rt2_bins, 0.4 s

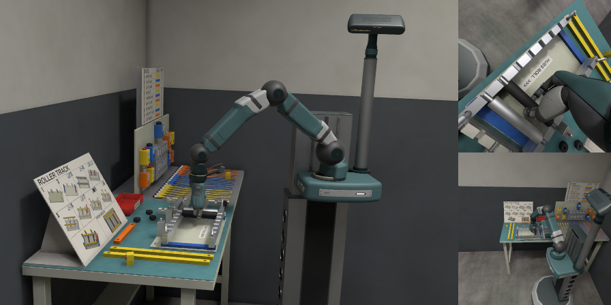R 152 -513 53, -59 3 -81, 80 -14 -58, 8, tips 16 31 125, 16 63 126, 7 45 63. Base. Camera 1882 -541 628, -98 7 -19, 7 100 4

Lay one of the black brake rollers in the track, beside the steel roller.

0 128 128 128 128 128 128 223 126 111 132 126 144 133 128 128 128 128 128 128
